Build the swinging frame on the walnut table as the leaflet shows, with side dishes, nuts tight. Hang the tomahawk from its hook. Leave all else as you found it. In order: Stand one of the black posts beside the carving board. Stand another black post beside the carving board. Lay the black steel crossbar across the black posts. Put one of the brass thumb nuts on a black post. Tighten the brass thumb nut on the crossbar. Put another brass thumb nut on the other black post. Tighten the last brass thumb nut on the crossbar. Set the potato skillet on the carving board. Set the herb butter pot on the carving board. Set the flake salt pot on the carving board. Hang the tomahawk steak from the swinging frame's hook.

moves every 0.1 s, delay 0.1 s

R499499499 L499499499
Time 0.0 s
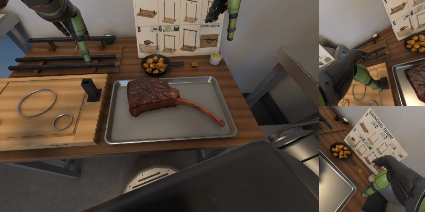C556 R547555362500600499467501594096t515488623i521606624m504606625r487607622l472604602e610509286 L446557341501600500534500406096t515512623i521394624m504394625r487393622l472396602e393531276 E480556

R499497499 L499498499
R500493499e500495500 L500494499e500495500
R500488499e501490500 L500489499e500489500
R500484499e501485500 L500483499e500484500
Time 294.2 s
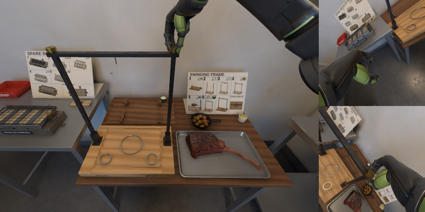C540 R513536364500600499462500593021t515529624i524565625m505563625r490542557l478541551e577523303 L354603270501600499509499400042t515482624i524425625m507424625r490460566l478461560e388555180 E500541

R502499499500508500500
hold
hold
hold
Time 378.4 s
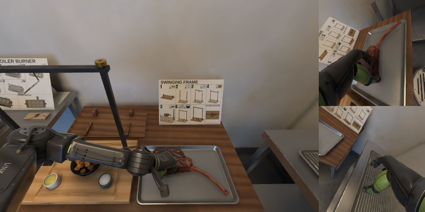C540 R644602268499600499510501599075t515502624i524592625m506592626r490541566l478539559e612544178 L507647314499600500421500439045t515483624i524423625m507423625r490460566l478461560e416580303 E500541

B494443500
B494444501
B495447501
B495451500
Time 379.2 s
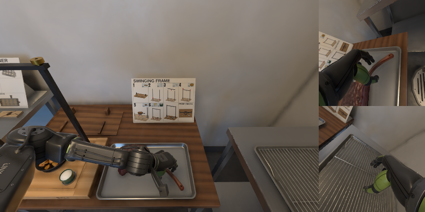C540 R643602268499600499510501599075t515502624i524592625m506592626r490541566l478539559e609544178 L506647314499600500421499439045t515483624i524423625m507423625r490460566l478461560e412580303 E500541

B499490500
hold
hold
hold
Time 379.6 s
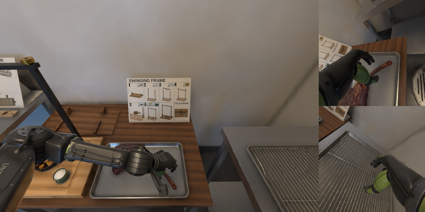C540 R643602268499600499510501599075t515502624i524592625m506592626r490541566l478539559e608544178 L506647314499600500421499439045t515483624i524423625m507423625r490460566l478461560e411580304 E500541

hold
hold
hold
hold
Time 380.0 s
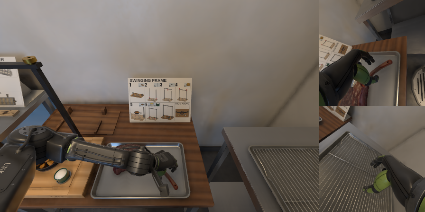C540 R644602268499600499510501599075t515502624i524592625m506592626r490541566l478539559e609544179 L507647314499600500421499439045t515483624i524423625m507423625r490460566l478461560e412580304 E500541

hold
hold
L499501500
L502509503
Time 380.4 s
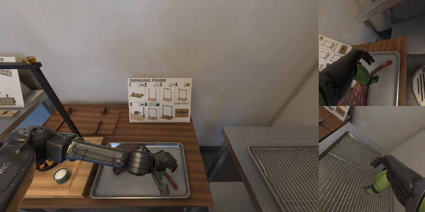C540 R643602268499600499510501599075t515502624i524592625m506592626r490541566l478539559e609544179 L507647314499600500421500439045t515483624i524423625m507423625r490460566l478461560e412580304 E500541

L504517505500500499500
L502522504
L500521502501499499500
L500518500
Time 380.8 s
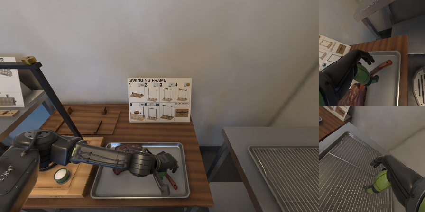C540 R643602268499600499510501599075t515502624i524592625m506592626r490541566l478539559e609544178 L508654315500600500421500439045t515483624i524423625m507423625r490460566l478461560e414586302 E500541

L500513500
L499507500
hold
hold
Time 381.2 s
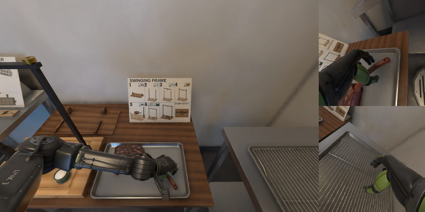C540 R643602268499600499510501599075t515502624i524592625m506592626r490541566l478539559e609544179 L508659315500600501421501439045t515483624i524423625m507423625r490460566l478461560e415588301 E500541

hold
Lt500495500i500505500m500505500
hold
Lt500495500i500505500m500505500
Lt500496500i500505500m500505500
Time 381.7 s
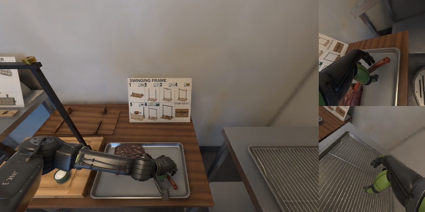C540 R643602268499600499510501599075t515502624i524592625m506592626r490541566l478539559e609544179 L508659316500600501421501439036t515479624i524428625m507428625r490460566l478461560e414588301 E500541

Lt500496500i500505500m500505500
Lt500496500i500505500m500505500
Lt500496500i500505500m500505500
Lt500496500i500505500m500505500
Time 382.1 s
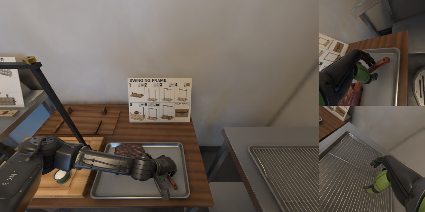C540 R643602268499600499510501599075t515502624i524592625m506592626r490541566l478539559e609544179 L508659316500600501421501439025t515474624i524434625m507434625r490460566l478461560e414588301 E500541

Lt500495500i500505500m500505500
Lt500495500i500505500m500505500
Lt500495500i500505500m500501500
Lt500495500i500501500
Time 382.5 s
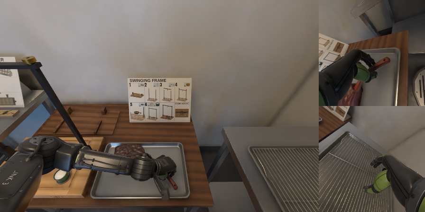C540 R643602268499600499510501599075t515502624i524592625m506592626r490541566l478539559e609544178 L508659316500600501421501439015t515468625i524439626m507439626r490460566l478461560e414588301 E500541

Lt500495500
Lt500495500
Lt500493497i499506498m499505498
Lt502481492i498514495m499511495r500500497l501499498
Lt504470485i496520493m499517492
Lt504467483i496520492m499517491r500500497l501500497
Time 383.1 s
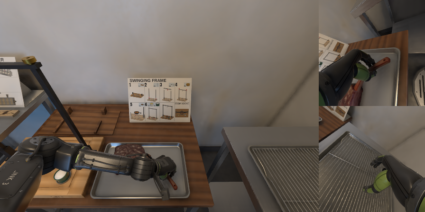C540 R643602268499600499510501599075t515502624i524592625m506592626r490541566l478539559e609544178 L508659315500600501421501439009t515464624i524441625m506440625r490459564l479460558e414588301 E500541

Lm499516492r500500497l501500497
hold
Lr500500497l500500498
Lr500500497l500500498
hold
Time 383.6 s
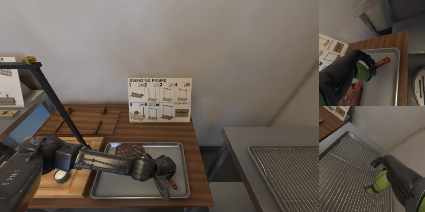C540 R643602268499600499510501599075t515502624i524592625m506592626r490541566l478539559e609544178 L508659315500600501421501439008t515463624i524441625m506440625r490460560l479460555e414588301 E500541

Lt504468484r500499497l500499498
hold
hold
L499498501r500499499l500499498
hold
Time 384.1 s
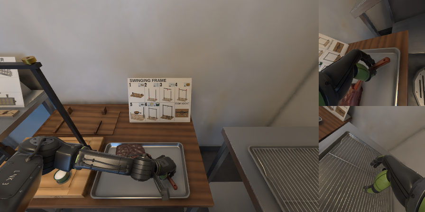C540 R643602268499600499510501599075t515502624i524592625m506592626r490541566l478539559e609544178 L508659316500600501421501439008t515463624i524441625m506441625r490459557l478459552e414588301 E500541

hold
Lr499499499
L499496500499500499500
L496482502497500495500e490486502
L493466504495500490500
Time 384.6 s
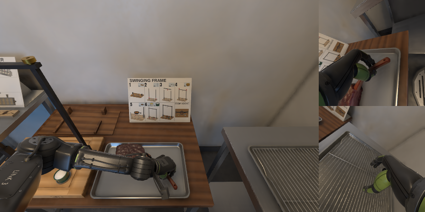C540 R643602268499600499510501599075t515502624i524592625m506592626r490541566l478539559e608544178 L507657316503600499421502438008t515463624i524441625m506441625r490458556l478459551e413586301 E500541

L490455508493499486500
L489452513491497484500
L491453520492494484500
L492457526493492485500e483474496
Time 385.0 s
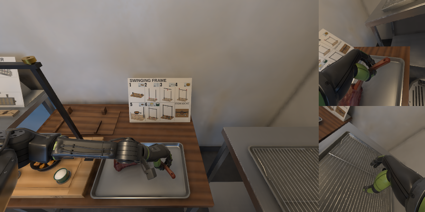C540 R644602268499600499510501599075t515502624i524592625m506592626r490541566l478539559e609544178 L504638321525596489426512434007t515463624i524441625m506441625r490457556l478459551e401575298 E500541

L493462531494490486500
L492465534495488487500
L490469534495486487500
L487472534496486488500
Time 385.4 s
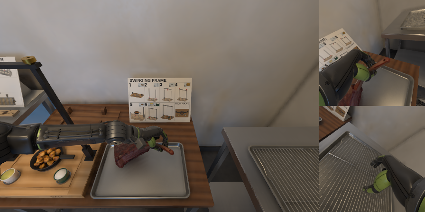C541 R644602268499600499510501599075t515502624i524592625m506592626r490541566l478539559e609544178 L502623335546588488442519421007t515463624i524441625m506441625r490457556l478459551e395569296 E500541

L484475533498486488500
L482477533499485489500
L480479531499484489500
L478480529499484489500
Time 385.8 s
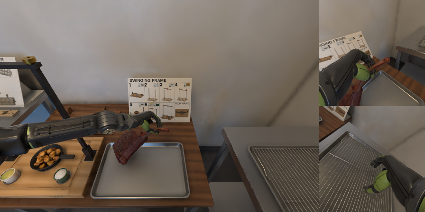C540 R644602268499600499510501599075t515502624i524592625m506592626r490541566l478539559e609544178 L495612352564577499467526409007t515463624i524441625m506441624r490457556l478459551e391572292 E500541

L476481526500485489500
L475481524501485489500
L474482521502484490500
L473483518502484490500
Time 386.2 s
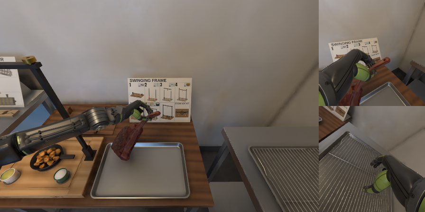C540 R644602268499600499510501599075t515502624i524592625m506592626r490541566l478539559e609544178 L486605361572568513490529405007t515463624i524441625m506441624r490457556l478459551e388579285 E500541

L473484514503484490500
L472484512504484490500
L472485509504484491500
L472485506504484491500e499522481
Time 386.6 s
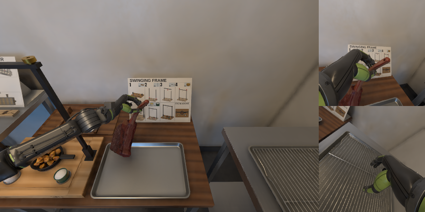C540 R644602268499600499510501599075t515502624i524592625m506592626r490541566l478539559e609544178 L473599368575556534517532407007t515464624i524441625m506441624r490457556l478459551e386589277 E500541

L473486503505484491500e501523480
L473487501506484492500e504525480
L474489498506484492500m499514493r500499500e506526479
L476489495507483492500e509526479
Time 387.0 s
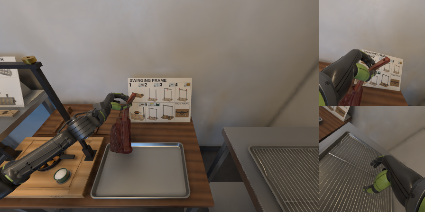C540 R644602268499600499510501599075t515502624i524592625m506592626r490541566l478539559e609544178 L460595369570543558546535418007t515464624i524442625m505441624r490457556l478459551e387599268 E500541

L477490492507483493500
L478490490507483494500
L480492488508483494500
L482492485508484495500
